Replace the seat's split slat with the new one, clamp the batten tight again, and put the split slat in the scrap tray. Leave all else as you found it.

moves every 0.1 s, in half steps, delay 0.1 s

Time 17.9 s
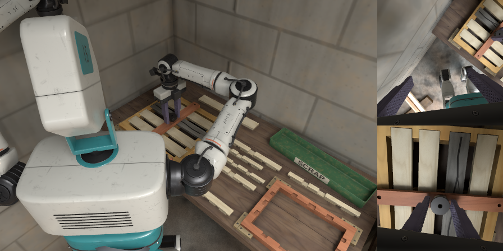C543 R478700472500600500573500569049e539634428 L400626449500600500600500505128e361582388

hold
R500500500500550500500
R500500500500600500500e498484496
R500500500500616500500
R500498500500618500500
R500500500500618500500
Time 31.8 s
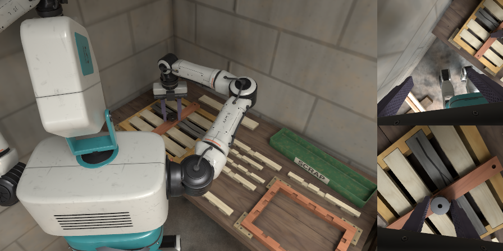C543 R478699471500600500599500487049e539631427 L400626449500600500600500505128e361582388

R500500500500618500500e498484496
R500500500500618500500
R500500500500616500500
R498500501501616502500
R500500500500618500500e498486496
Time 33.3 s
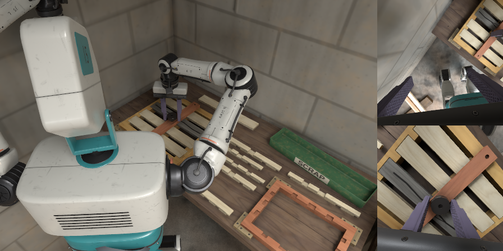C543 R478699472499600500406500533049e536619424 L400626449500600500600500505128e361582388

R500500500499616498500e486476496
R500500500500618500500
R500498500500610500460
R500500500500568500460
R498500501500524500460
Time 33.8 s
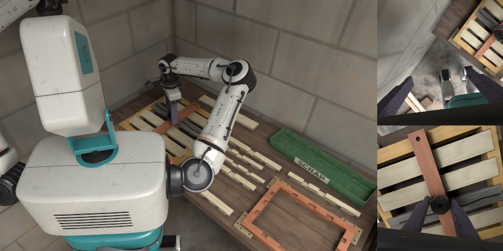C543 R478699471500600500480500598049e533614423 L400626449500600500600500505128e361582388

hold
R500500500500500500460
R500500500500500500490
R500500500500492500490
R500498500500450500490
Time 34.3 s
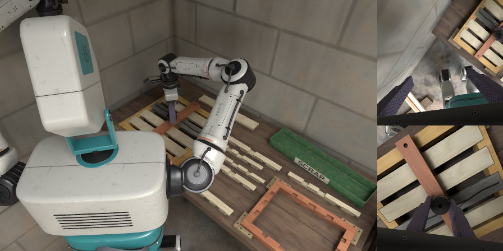C543 R478699472500600500484500599040e533614423 L400626449500600500600500505128e361582388

R500498500500406500500
R500498500500386500500e509516504
R500496500500382500500
R500496500500382500500
R500494500500384500500
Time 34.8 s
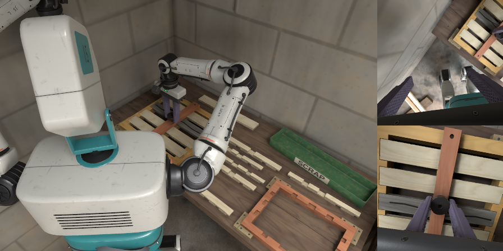C543 R478699472500600500412500547040e536619425 L400626449500600500600500505128e361582388

R500494500500384500500
R500494500500382500500e504512503
R500494500500382500500
R500494500500382500500
R500494500500382500500
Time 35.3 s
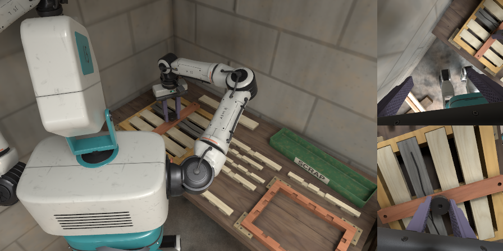C543 R478699472500600500418500442040e537624426 L400626449500600500600500505128e361582388

R500494500500382500500e504510503
R500494500500382500500
R500494500500382500500
R499494498500384500500
R499494498500384500500e501506502
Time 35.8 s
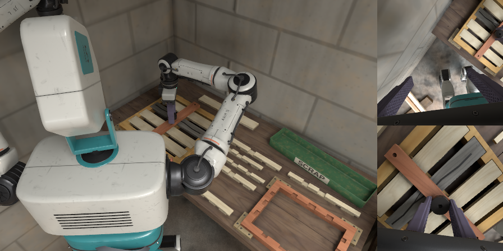C543 R478699472500600500516500401040e539629427 L400626449500600500600500505128e361582388

R499494498500382500500
R499494498500382500500
R500494500500382500500
R500494500500382500500e499508503
R500494500500382500500
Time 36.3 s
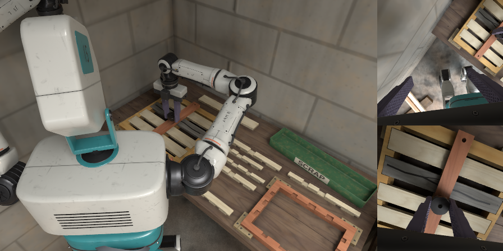C543 R478699472500600500595500470040e539632427 L400626449500600500600500505128e361582388

R500494500500382500500
R499494498500382500500e501508502
R499496498500390500500
R502504499499432498500
hold
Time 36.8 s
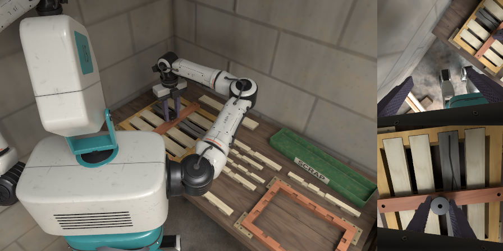C543 R478698472500600500574500567040e539634428 L400626449500600500600500505128e361582388

R500502500500496500500
hold
R500500500
R499498498
R499492498
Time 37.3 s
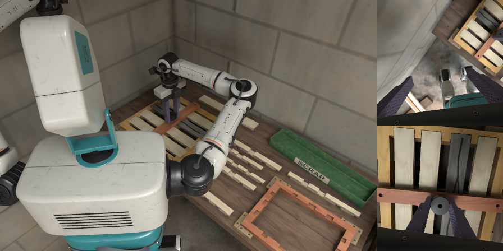C543 R478698471500600500571500570040e539634428 L400626449500600500600500505128e361582388

R500484500
R500476500
R501474497500504500500
R510478481500516500500
R522484461500532500500e532484476
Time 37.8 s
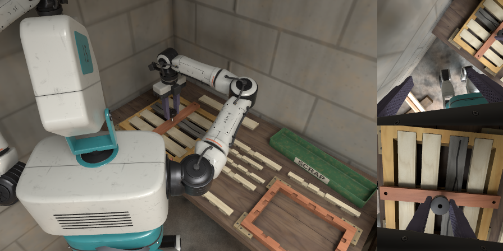C543 R479693470500600500575500566040e540632427 L400626449500600500600500505128e361582388

R535492440500548500500
R543500424498558501500
R545514423498562501500
R539530431497560499500
R525542454497550499500
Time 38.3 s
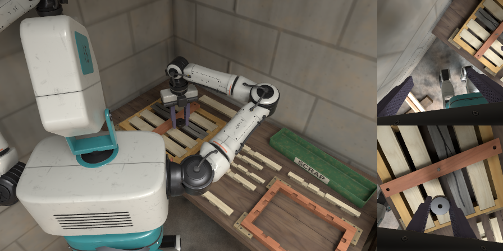C543 R490695451500600501598500520040e555632415 L400626449500600500600500505128e361582388

R513548477497538499500
R504540491497522499500e507508496
R501526497
R500514500
R500510500501500502516
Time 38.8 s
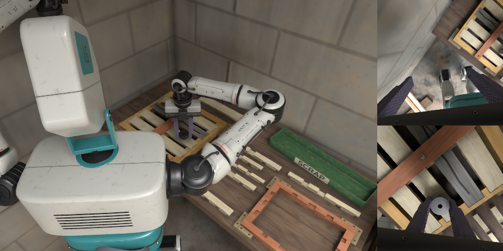C543 R491704448500600499600500502040e557635414 L400626449500600500600500505128e361582388

hold
hold
hold
hold
hold
R500486500
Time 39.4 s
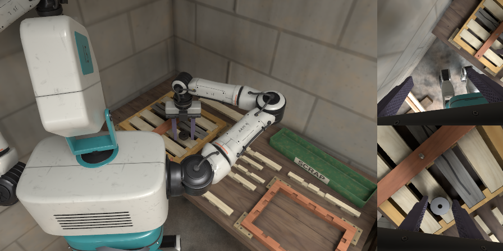C543 R491704448500600500600500502056e558635413 L400626449500600500600500505128e361582388

R500472500
R500462500
R496458505500504500500
R487468526499526498500
R473482551499552498500
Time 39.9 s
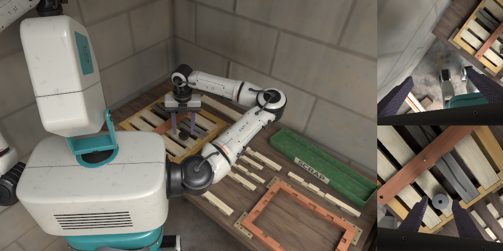C543 R490695450500600500600500494056e556632414 L400626448500600500600500505128e361582388

R458492578500576500500e439480547
R449502590502590499500e428480551
R455516580502574499500e435494544
R467532557503546501500e456508531
R487538530503522501500
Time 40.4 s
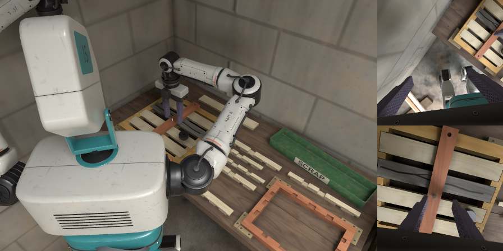C543 R479698470501600499576499435056e539629426 L400626449500600500600500505128e361582388

R497538511
R499530503
R499520498501500502460
R500510500501500502460
R500504500500500500460
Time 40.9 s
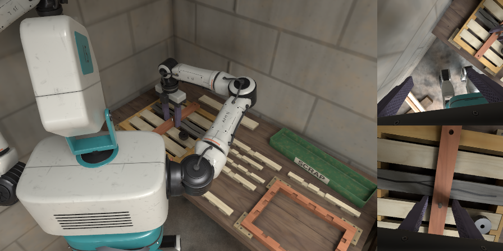C543 R478705472500600500574500432050e539632427 L400626449500600500600500505128e361582388

R500500500500500500460
R500500500500498500490
R500500500500498500490
R500500500500500500490
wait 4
R500492500
R500482500
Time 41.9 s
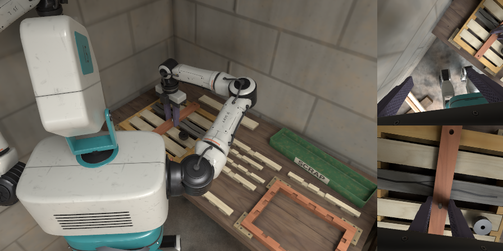C543 R478704472500600500574500433036e539632427 L400626449500600500600500505128e361582388

R500472500
R500464500
R500456500
R498454496500506500500
R484464484500542500500
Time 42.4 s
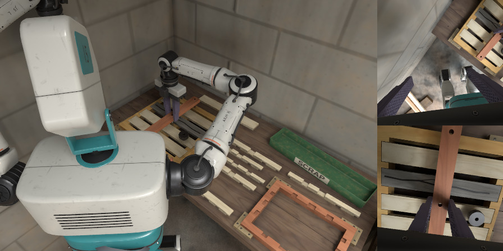C543 R478694471500600500573500431036e539628426 L400626449500600500600500505128e361582388

R470476466500580500500e488470495
R461488458500598500500e484466495
R459496454500602500500e483472498
R459502454498604501500e481476499
R459506454498606501500e481476499
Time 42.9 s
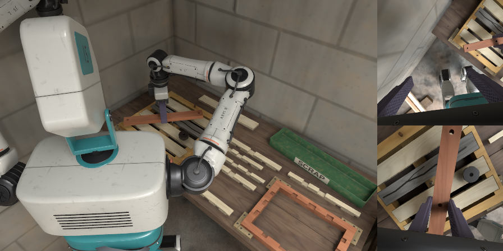C543 R468691461500600500494500400036e535620426 L400626449500600500600500505128e361582388

R465520460500606500500e481478499
R472534470500598500500
R483542482501560502500
R494542494501520502500
R502536499
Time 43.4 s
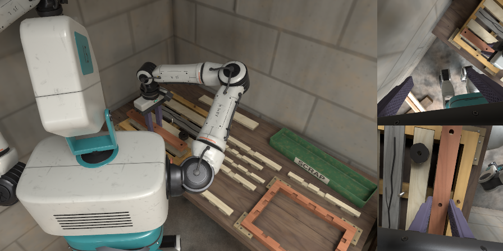C543 R462700454500600500433500426036e531619427 L400626449500600500600500505128e361582388

R500526500
R500518500
R500510500500500500516
R500504500
hold
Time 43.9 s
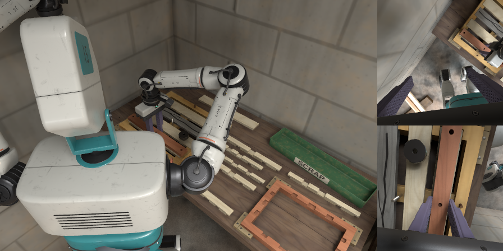C543 R462705454500600500433500426036e531621428 L400626449500600500600500505128e361582388

hold
hold
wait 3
R500486500
R500472500
R500460500
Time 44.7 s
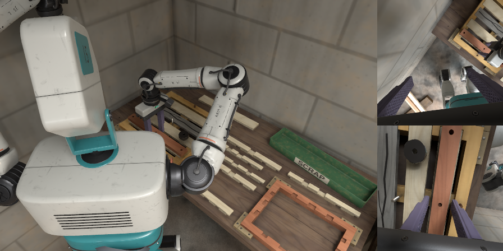C543 R462703454500600500433500426052e531620427 L400626449500600500600500505128e361582388

R503456505
R511462524
R522474549
R536486578e497506504
R546498600
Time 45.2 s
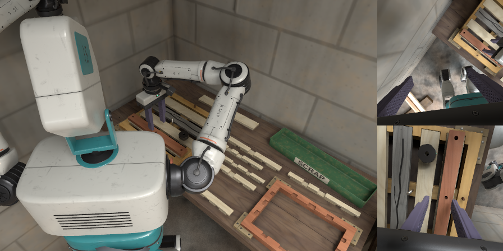C543 R466693461500600500433500426052e532619426 L400626449500600500600500505128e361582388

R548508604
R544520592
R530536563
R516546534
R505532513
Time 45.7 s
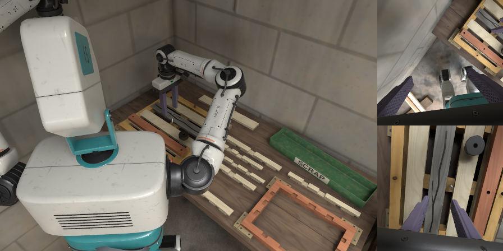C543 R476699484500600499433499426052e529626431 L400626449500600500600500505128e361582388

hold
hold
hold
R501512502
R501522502
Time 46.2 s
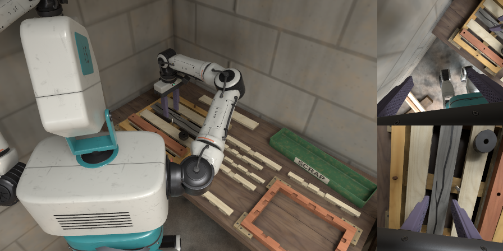C543 R477702484500600500433500426052e529627431 L400626449500600500600500505128e361582388

R502526499
R500522500
R500518500
R500512500
R500506500
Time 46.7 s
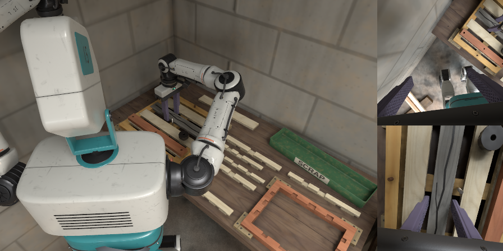C543 R477707485500600500433500426052e529630431 L400626449500600500600500505128e361582388

R500502500
R500500500500500500460
R500500500500500500460
R500500500500500500460
hold
hold
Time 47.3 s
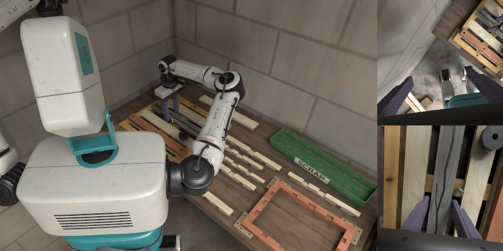C543 R477708485500600500433500426045e529630432 L400626449500600500600500505128e361582388

R500500500500500500490
R500500500500500500490
R500500500500500500490
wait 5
R500492500
R500484500
R500470500
R500460500
R500450500
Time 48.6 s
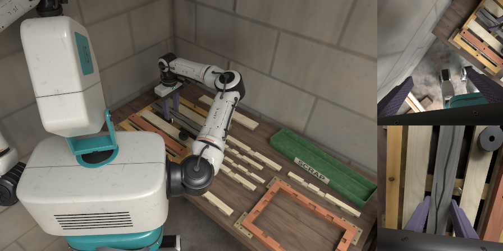C543 R477703485500600500433500426045e529627431 L400626449500600500600500505128e361582388

R504446498e494472494
R526456490e518474483
R556472476499502498500
R587486464
R606490456498502501500
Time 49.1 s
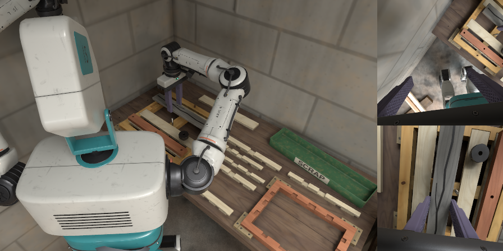C543 R485693481500600500432501426045e539622424 L400626449500600500600500505128e361582388

R613496452498504501500
R615498451
R615500451499504498500e577514428
R615500451
R615500451497502499500
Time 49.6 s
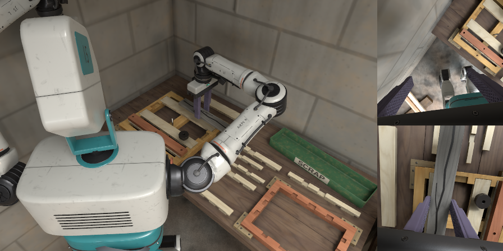C543 R516692468500600501430500428045e562627404 L400626449500600500600500505128e361582388

R617500452497504499500
R616500453
R616500453
R617498452498504496500
R617498452
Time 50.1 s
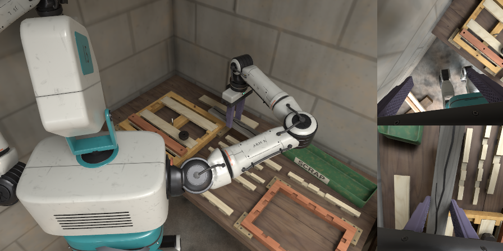C543 R547692455499600501429500430045e575639383 L400626449500600500600500505128e361582388

R616498453499504498500
R617500452
R617500452499504498500
R617498452
R617498452498504496500
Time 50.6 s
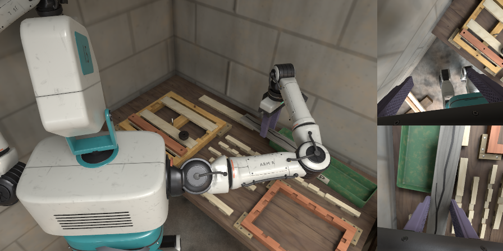C543 R578692441499600501426500432045e579650369 L400626449500600500600500505128e361582388

R616502453
R612506455499502498500e500516487
R605510459499504498500e497512495
R582516467
R555520479
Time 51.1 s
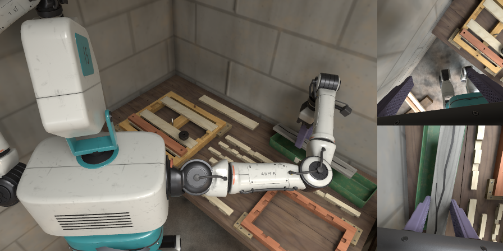C543 R607694429499600500424499435045e579654365 L400626449500600500600500505128e362582388

R528514489
hold
hold
R501498502
hold
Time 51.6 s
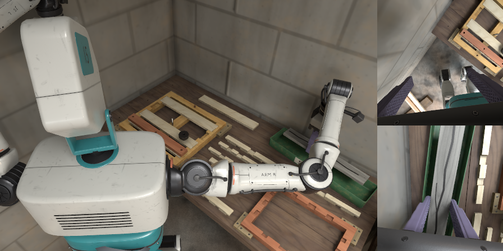C543 R613696426500600500424500435045e579654364 L400626449500600500600500505128e361582388

R500502500
R497518499
R496538497500502500500
R499548498
R500550500
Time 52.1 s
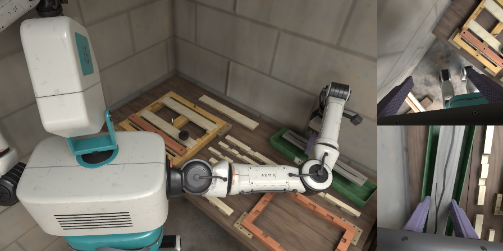C543 R612702426500600500424500435045e579656362 L400626449500600500600500505128e361582388

R500544500
R499538498e499514494
R500524500
R501514502500500500510
R500508500500500500504
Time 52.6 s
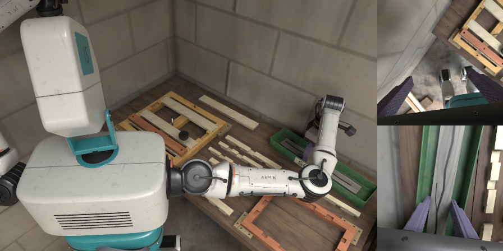C543 R612712426500600500424500435045e579658361 L400626449500600500600500505128e361582388

hold
hold
hold
hold
hold
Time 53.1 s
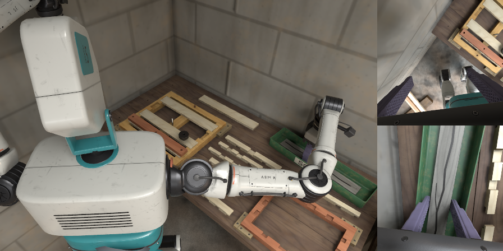C543 R612713426500600500424500435049e579658360 L400626449500600500600500505128e361582388

hold
R500482500
R500462500
R500444500
R496434502500500500519
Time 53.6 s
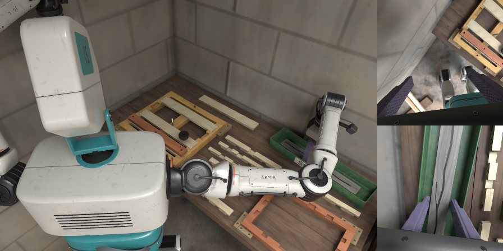C543 R612705426500600500424500435049e579657361 L400626449500600500600500505128e361582388

R482438517
R463450536500498500500
R440468560500496500500
R421486577498496501500
R412496585498496501500
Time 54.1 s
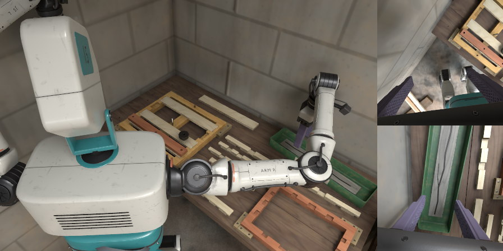C543 R600694439500600500425500434068e579649370 L400626449500600500600500505128e361582388

R410498586500496500500
R409500588500496500500e482452562
R409500588501496502500e476450565
R409498588503496501500
R409502588503496501500
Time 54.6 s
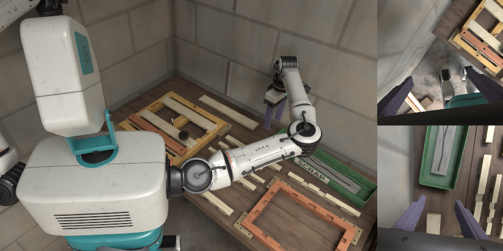C543 R575694462501600499428500431068e573636389 L400626449500600500600500505128e361582388

R409500588503496501500
R409500588501494502500
R409498588
R410500590503496501500
R409500588503496501500
